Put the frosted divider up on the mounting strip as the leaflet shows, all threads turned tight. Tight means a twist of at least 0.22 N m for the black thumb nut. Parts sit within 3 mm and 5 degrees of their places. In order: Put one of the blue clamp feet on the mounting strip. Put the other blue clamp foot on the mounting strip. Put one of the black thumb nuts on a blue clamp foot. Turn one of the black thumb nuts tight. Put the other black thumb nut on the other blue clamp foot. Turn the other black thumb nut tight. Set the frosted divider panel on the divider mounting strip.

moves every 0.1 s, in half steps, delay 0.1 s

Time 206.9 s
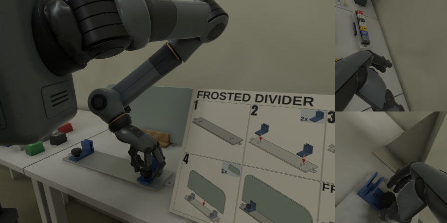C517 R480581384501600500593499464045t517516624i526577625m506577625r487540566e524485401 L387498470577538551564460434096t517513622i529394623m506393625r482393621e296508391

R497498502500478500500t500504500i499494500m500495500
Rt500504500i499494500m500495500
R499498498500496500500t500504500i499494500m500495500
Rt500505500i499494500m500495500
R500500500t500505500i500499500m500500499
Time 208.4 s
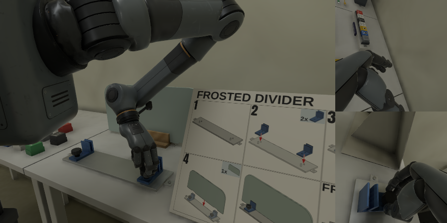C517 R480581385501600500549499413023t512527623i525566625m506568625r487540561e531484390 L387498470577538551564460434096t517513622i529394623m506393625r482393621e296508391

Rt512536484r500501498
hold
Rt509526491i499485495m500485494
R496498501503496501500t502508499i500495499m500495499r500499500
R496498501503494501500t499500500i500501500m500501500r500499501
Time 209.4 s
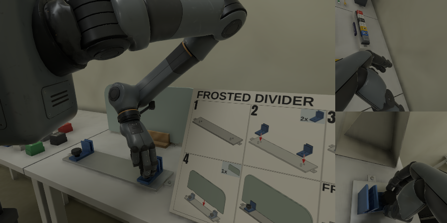C517 R480581385501600500546500411030t512524623i526570625m506571625r487540559e532484389 L387498470577538551564460434096t517513622i529394623m506393625r482393621e296508391

R499500498500436500500t504497500i500505499m500503500r500500505
R499500498500424500500i500501500m500499500r500500505
R499500498500422500500t502504500i500497500m500497500r500500504
R501500497499424498500t501505500m500495500
R502500499500432500500i500496500m500495500
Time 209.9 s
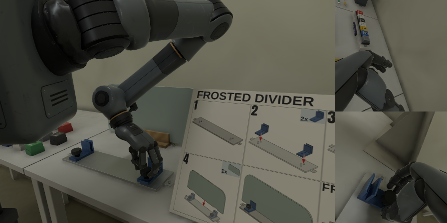C517 R479581385500600500586500449038t516520623i526574624m506574624r487540565e525484399 L386498470577538551564460434096t517513622i529394623m506393625r482393621e296507391

R500500500500458500500t501503500i500496500m500495500e477500523
Rt500503500i500496500m500495500
Ri500496500m500495500
R502500499500510500500t500499500i500501500m500499500
R500500500500538500500t502514496i499493498m500493497r500500499
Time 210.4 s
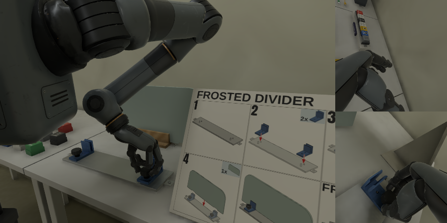C517 R479581385501600500598499479028t516525623i526570625m506569625r487540566e521484404 L387498470577538551564460434096t517513622i529394623m506393625r482393621e296508391

R498500501500566500500t503529490i499486496m500487494r500500497
R499500503502578499500t504532488i499484495m500485493
R501498502502580499500t504527491i499486496m500486494r500500497
R501498502501582502500t506530489i499485495m500484493r500500497
R501498502501574502500t508533487i499483495m500482493r500500497
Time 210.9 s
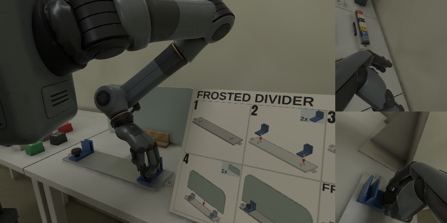C517 R480581385501600500572499430025t513527622i525568624m506568624r487540563e528485396 L387498470577538551564460434096t517513622i529394623m506393625r482393621e296508391

R498498501500544500500t510535486i499482495m500481492r500500497
Rr500500497e502492496
hold
Rt512535485r500501498
Rt509525491i499488496m500486494
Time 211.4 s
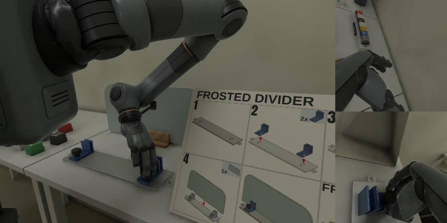C517 R480581385501600500543500410024t512528622i525568624m506569624r487540559e532483389 L387498470577538551564460434096t517513622i529394623m506393625r482393621e296508391

R497498499501496502500t502507499i500496499m500496499r500500501
R497498499500494500500t500499500i500501500m500501500
R497498499500496500500t500499500i500501500m500501500
Rt500498500i500501500m500501500
Rt500498500i500501500m500502500
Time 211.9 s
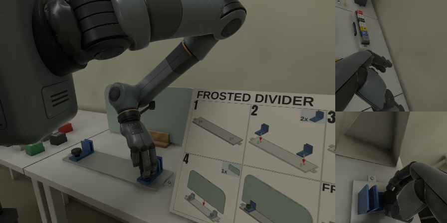C517 R480581385501600500546500411028t512526623i526570625m506571625r487540559e532483390 L387498470577538551564460434096t517513622i529394623m506393625r482393621e296508391

R500500500500492500500t501493500i500504500m500505500r500500501
R500500500500464500500t503495501i500505500r500500504
R499500498500436500500t504496501m500502500r500500506
R499500498500424500500i500499500m500499500r500500505
R499500498499422498500t503505500i500496500m500496500r500500504e468504548
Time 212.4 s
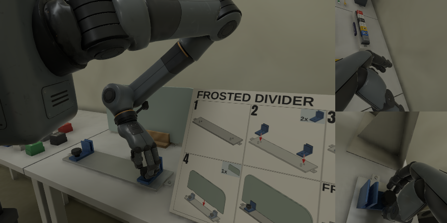C517 R480581385500600500567500426039t514520623i526575625m506576625r487540563e529484394 L387498470577538551564460434096t517513622i529394623m506393625r482393621e296508391

R501500497499424498500t502506500i500495500m500495500
R502500499500432500500t501506500i500495500m500495500
R500500500500458500500t500504500i500495500m500495500
Rt500499500i500495500m500495500
Rt500501500i500499500m500499500
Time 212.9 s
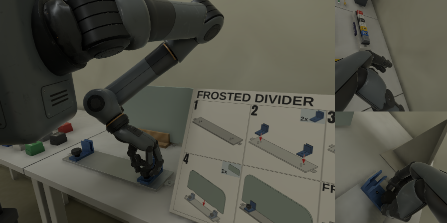C517 R479581385500600500598500478028t517525624i526570625m506570625r487540567e522485404 L387498470577538551564460434096t517513622i529394623m506393625r482393621e296508391

R500500500500510500500t501517496i499492498m500493497r500500498
R500500500500538500500t503532489i499485495m500487494r500500497
R500500500500566500500t505539483i498481493m500482492
R500498500500578500500r500500497e529496461
R499498498500582500500t510538483i498480493m500479491r500500497
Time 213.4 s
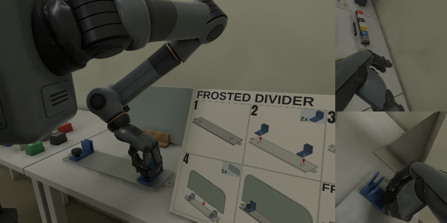C517 R480581385501600500589499455024t512527623i525568624m506569625r487540564e525485400 L387498470577538551564460434096t517513622i529394623m506393625r482393621e296508391

R498498497500582500500t512537484i498481494r500500497
R496496498501574502500t514537484r500500497
R497496499501546502500t516537484r500500497
hold
R494498499t518538483r500501498
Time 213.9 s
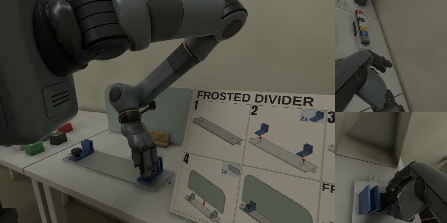C517 R480581385501600500545500411023t508528622i525566624m506569625r487540560e532484389 L387498470577538551564460434096t517513622i529394623m506393625r482393621e296508391

R494498499500504500500
hold
Rt519538483r500501499
Rt514528490i499487496m500484494
R494496499t504508498i500496499m500495498
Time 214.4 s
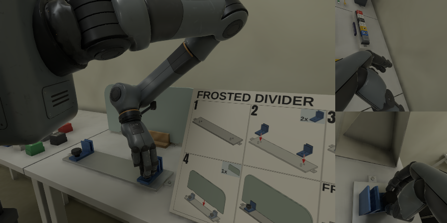C517 R480581385501600500544499410023t509528623i525566624m506569625r487542557e532484389 L387498470577538551564460434096t517513622i529394623m506393625r482393621e296508391

Rt498500500i500501500m500501500r500499501
R494496499t498499500i500501500m500501500
Rt499499500i500501500m500501500
Rt500498500i500501500m500502500
Rt502492500i500505500m500506500r500500502
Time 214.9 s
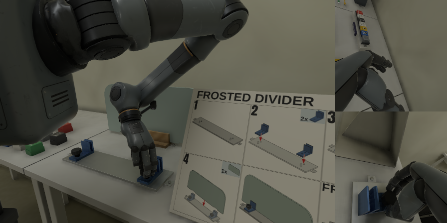C517 R480581385501600500543500410028t509526623i526569625m506571625r487541558e532484389 L387498470577538551564460434096t517513622i529394623m506393625r482393621e296508391

Rt504492500i501508499m500506499r500499505
Rt506494500i501508499m500503499r500499506
Ri500503500m500499500r500500506
Rt503500500i500498500r500500504
R501500497t502500500
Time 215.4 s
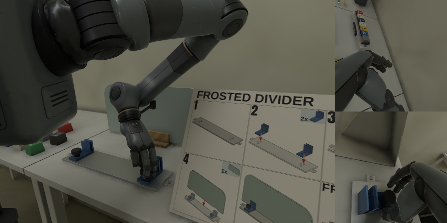C517 R479581385501600500543500410043t515518623i526578624m506577624r487540564e532484389 L387498470577538551564460434096t517513622i529394623m506393625r482393621e296508391

hold
Ri500499501
hold
hold
R500494500
R500472500
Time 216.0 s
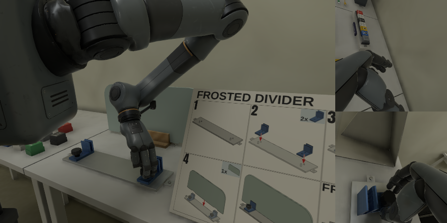C517 R480580384501600500543500410040t516518623i526575625m506575625r487540566e532484388 L387498470577538551564460434096t517513622i529394623m506393625r482393621e296508391

R497448499500498500500t500502501i500496500m500497500
R486434497497490499500t500504501i499494500m500495500e498468494
R473430496494480499500m500495500
R461432500494472499500t500505500m500496500
R456434506492466498500t500504499i500497499m500498499
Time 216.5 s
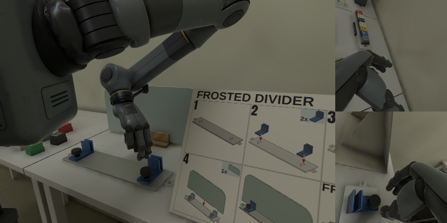C517 R476565384501600498552498415032t517522624i526569625m506570625r487540566e532477387 L387498470577538551564460434096t517513622i529394623m506393625r482393621e296508391

R456436513489464498500t501509498i500495499m500496499r500500498
R457436519489464498500t500501500i500500499m500499500r500500501
R461436524489464498500i500502500r500500501
R462436530488464501500
R467438537488464501500m500501500e451462535
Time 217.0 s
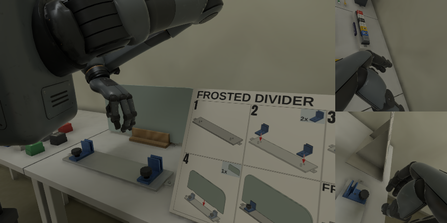C517 R465548388506599490577489437026t517526624i525568624m506568624r487540567e521473401 L387498470577538551564460434096t517513622i529394623m506393625r482393621e296508391

R469440543487464499500e444444531
R471442546486466500500e446438520
R474444551486466500500e449438510
R479446555486466500500e449438503
R483448557486466500500e450440498
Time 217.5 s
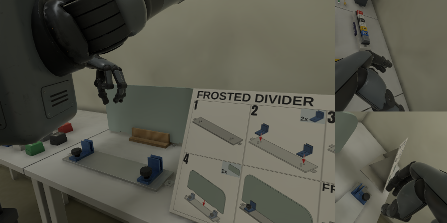C517 R458533399511597480591482464027t517525624i525569624m506569624r487540567e508459408 L387498470577538551564460434096t517513622i529394623m506393625r482393621e296508391

R484452559487466499500e452444494
R487454562487466499500e454448490
R490456564486464500500e453446484
R494460567486464500500e453448481
R499466566486466497500e457458483
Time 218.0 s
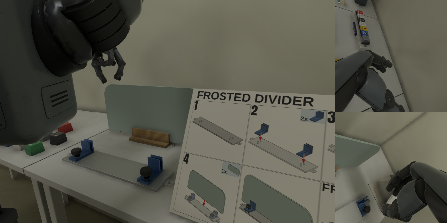C517 R455518418521593470598478500027t517525624i525569624m506569624r487540567e495444406 L387498470577538551564460434096t517513622i529394623m506393625r482393621e296508391

R500470565487466499500e463470489
R503474565486464500500e472476490
R508478565486464500500e481488496
R512484564487464499500
R515490562487466499500
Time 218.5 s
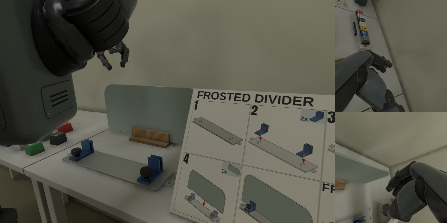C517 R456510435533588465592479534027t517525624i525569624m506569624r487540567e486436403 L387498470577538551564460434096t517513622i529394623m506393625r482393621e296508391

R518498558487464499500
R521506556490464500500
R525512551490464500500
R529518543490464500500
R534526535493464500500
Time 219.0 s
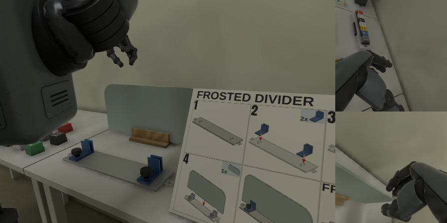C517 R462510451545583467575484564027t517525624i525569624m506569624r487540567e487438404 L387498470577538551564460434096t517513622i529394623m506393625r482393621e296508391

R537534530494464502500
R542546520494464502500e537506487
R545552513496464501500
R542550505498470501500
R535544498498476501500
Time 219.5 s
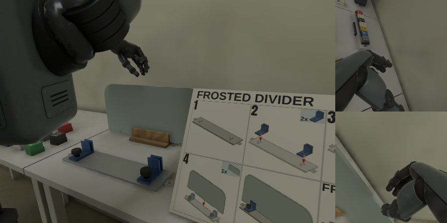C517 R473522457554581478550490586027t517525624i525569624m506569624r487540567e496440402 L387498470577538551564460434096t517513622i529394623m506393625r482393621e296508391

R519526497
R503508498500496500500
hold
hold
R500498500
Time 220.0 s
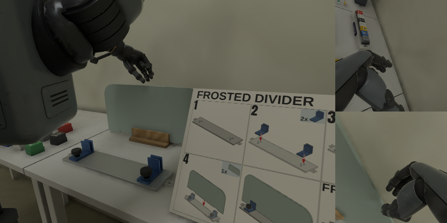C517 R476526457556581482543491590027t517525624i525569624m506569624r487540567e501441400 L387498470577538551564460434096t517513622i529394623m506393625r482393621e296508391

hold
hold
hold
R500498500
hold
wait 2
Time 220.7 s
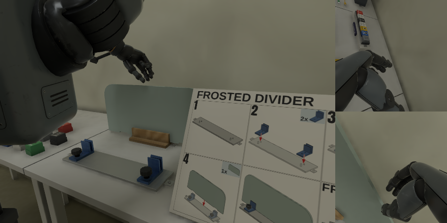C517 R476526457556581482543490590027t517525624i525569624m506569624r487540567e501441400 L387498470577538551564460434096t517513622i529394623m506393625r482393621e296508391

R504516499
R507532500
R508538497
R506534498502502499500t500503500i500498500m500498500
R506530498t500506500i500496500m500495500
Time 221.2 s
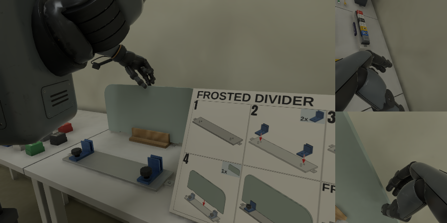C517 R478532457556581482543490590027t517525624i525569624m506569624r487540567e501443402 L387498470577538551564460434096t517513622i529394623m506393625r482393621e296508391

R503528498
R502516499t500505500i500496500m500495500
Rt500505500i500496500m500495500
Ri500496500m500495500
Rt500505500i500496500m500495500
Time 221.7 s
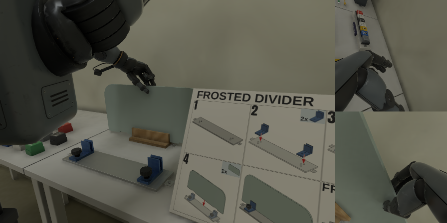C517 R478537457556581482543490589012t517533624i525563624m506561625r487540567e500445404 L387498470577538551564460434096t517513622i529394623m506393625r482393621e296508391

Rt500505500i500496500m500495500
R500500500t500505500i500496500m500495500
Rt500500499i500496500m500500499
Rt500500499i500495500m500501499
Rt500504499i500500499m500498499
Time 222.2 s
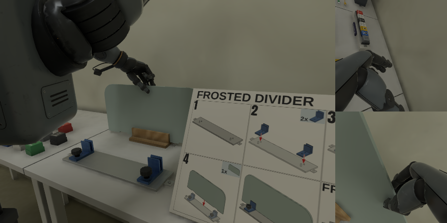C517 R478537457556581482543490589006t516535624i524557625m506558625r487540567e500445404 L387498470577538551564460434096t517513622i529394623m506393625r482393621e296508391

Rt502519494i500494497m500491497r500500498
Rt504533486i499488494m500485493r500500497
Rt506539479i498481492m500480489
Rr500500497
Rr500500497
R500494500r500500497
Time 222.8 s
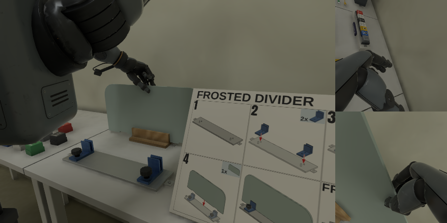C517 R478537457556581482543490590001t516539623i524557624m506557625r487540564e500446404 L387498470577538551564460434096t517513622i529394623m506393625r482393621e296508391

R500486500r500500497
R500472500
R497452499m500480488r500501497
R496442498
R496436498
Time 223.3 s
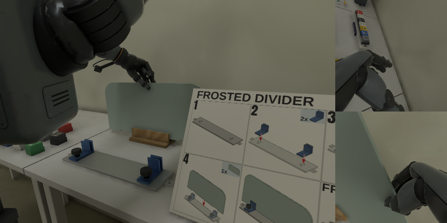C517 R479533457556581482543490590001t516539623i524557624m506557625r487540559e501444402 L387498470577538551564460434096t517513622i529394623m506393625r482393621e296508391

R495444496t507537480r500501499
R494460492500500500500e502484482
R489476483e498486487
R482486473e494490492
R476492461e494490494
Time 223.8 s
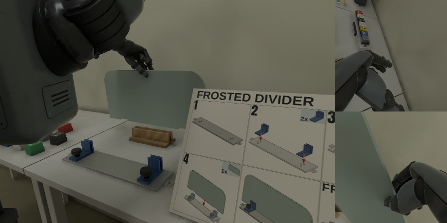C517 R478522455556581482543490590001t517538623i524557625m506556624r487542557e503440396 L387498470577538551564460434096t517513622i529394623m506393625r482393621e296508391

R469494451500498500500e492490496
R465494444e489488495
R463494438e483488497
R462494434502500499500e479486497
R459494431502498499500
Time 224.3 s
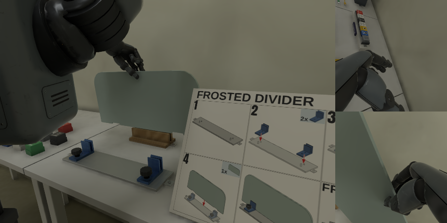C517 R470521442556581483542490590001t517538623i524557625m506556624r487542557e501437395 L387498470577538551564460434096t517513622i529394623m506393625r482393621e296508391

R457494430
R459494431
R462494436499500498500
R465494441
R470496448
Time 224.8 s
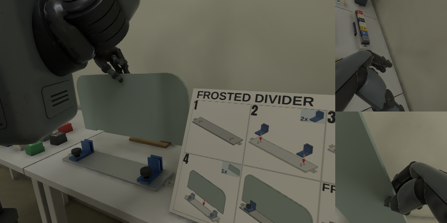C517 R460521424557581485541488590001t517538623i524557625m506556624r487542557e493433396 L387498470577538551564460434096t517513622i529394623m506393625r482393621e296508391

R474498457
R481500469t505536480i498480490r500501499
R488502479
R492504488500498500500e484498501
R495504496e489498502
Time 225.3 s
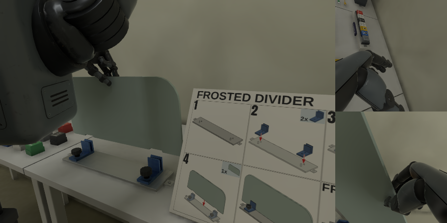C517 R454522414557581485541488590001t517538623i524557624m506556624r486543556e487432398 L387498470577538551564460434096t517513622i529394623m506393625r482393621e296508391

R497502499500500500500e494500502
R499500498e498502501
R499498498e500502500
Re499500498
hold
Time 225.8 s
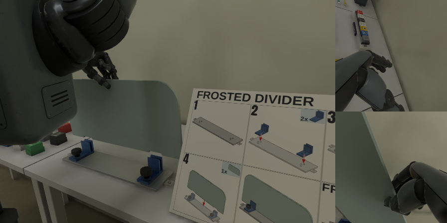C517 R454524414557581485540488591001t517538623i524557624m506556624r486543556e485432399 L387498470577538551564460434096t517513622i529394623m506393625r482393621e296508391

hold
hold
hold
R497496499
R496496498
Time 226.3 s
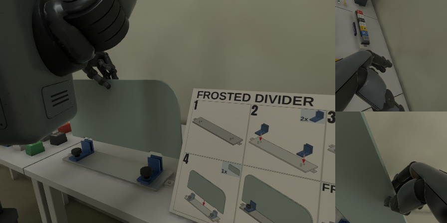C517 R454524414557581485540488591001t517538623i524557624m506556624r486543556e485432399 L387498470577538551564460434096t517513622i529394623m506393625r482393621e296508391

hold
hold
hold
hold
hold
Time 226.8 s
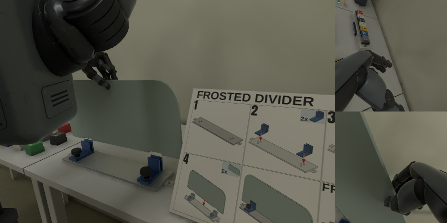C517 R453524413557581485540488591001t517538623i524557624m506556624r486543556e485432399 L387498470577538551564460434096t517513622i529394623m506393625r482393621e296508391

R496496498
R495498496500498500500
R495498496t505536481m500480488
R495496496500498500500
R495496496
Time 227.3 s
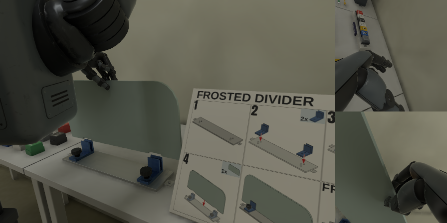C517 R453525413557581485540488591001t517538623i524557624m506556624r486543556e484432399 L387498470577538551564460434096t517513622i529394623m506393625r482393621e296508391

R497496495500498500500
R498496497
hold
R497496499
hold
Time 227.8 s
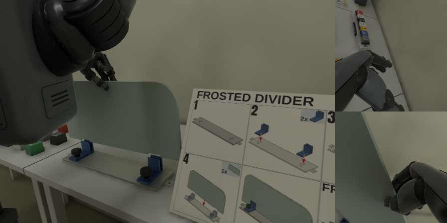C517 R452525413557581486538489592001t517538623i524557624m506556624r486543556e484432400 L387498470577538551564460434096t517513622i529394623m506393625r482393621e296508391

hold
hold
R498496497
hold
R498498497502498499500
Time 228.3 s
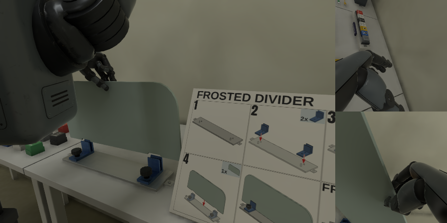C517 R452525413557581486539489592001t517538623i524557624m506556624r486543556e483432400 L387498470577538551564460434096t517513622i529394623m506393625r482393621e296508391

R497500499
R497498499
R497498499
R498500497
R499504498
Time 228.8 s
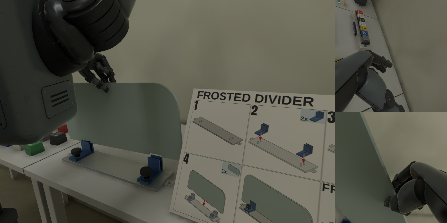C517 R452526412558581487538488592001t517538623i524557624m506556624r486543556e482433400 L387498470577538551564460434096t517513622i529394623m506393625r482393621e296508391

R499508498
R497510499
R497508499
R497504499
R499500498t505535482m500479487
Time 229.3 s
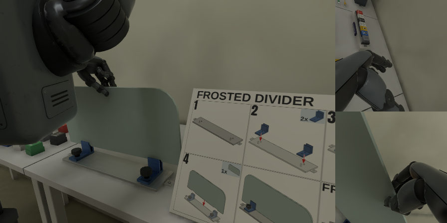C517 R452530412558581487538488592001t517538623i524557624m506556624r486543556e480434403 L387498470577538551564460434096t517513622i529394623m506393625r482393621e296508391

hold
hold
hold
hold
R501506502501500502500
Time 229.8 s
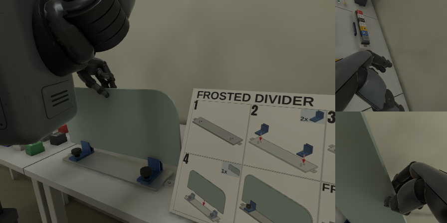C517 R452530412557581487538488592001t517538623i524557624m506555624r486543556e480434403 L387498470577538551564460434096t517513622i529394623m506393625r482393621e296508391

R506516506
R508520504501500502500
R505518504
R501516502501500502500e490508507
R499514498e487504506
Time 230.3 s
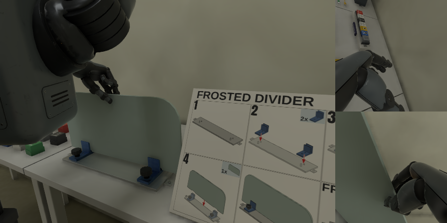C517 R454536414556582487538488592001t517538623i524556624m506556624r486543556e480437405 L387498470577538551564460434096t517513622i529394623m506393625r482393621e296508391

R499506498e492504503
Re496500498
hold
hold
R500500500t503528488i499486494m500484491
Rt501510497i500495498m500494497
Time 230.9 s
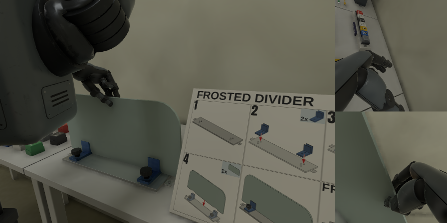C517 R454538413556582487538488592001t516538623i524556624m506556624r486543556e478437406 L387498470577538551564460434096t517513622i529394623m506393625r482393621e296508391

Rt500499500i500501500m500501500
Rt500499500i500501500
Rt500499500i500502500m500501500
Rt500498500i500502500m500502500
Rt500494500i501505500m500505500r500499502
Rt501488499i501511500m500512499r500499505
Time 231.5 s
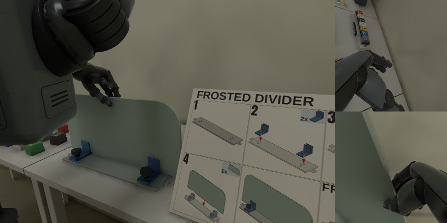C517 R454538414556582487538488592007t516535624i525560625m506558625r486543556e478437406 L387498470577538551564460434096t517513622i529394623m506393625r482393621e296508391

Rt501491500i501508500m500509500r500497506
Rr500498506
Rr500499505
Rr500500504
R500496500
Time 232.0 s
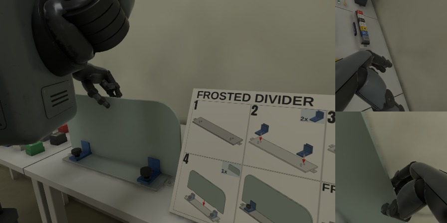C517 R454538413556582488538488592027t517525624i525569625m506569625r487540563e478437406 L387498470577538551564460434096t517513622i529394623m506393625r482393621e296508391

R497476499
R496452501t500498500i500502500m500502500
R494438502t500492500i501508500m500508500
R494432502t500487500i501513500m500513500
R498424504500496500500t500488500i501512500m500512500
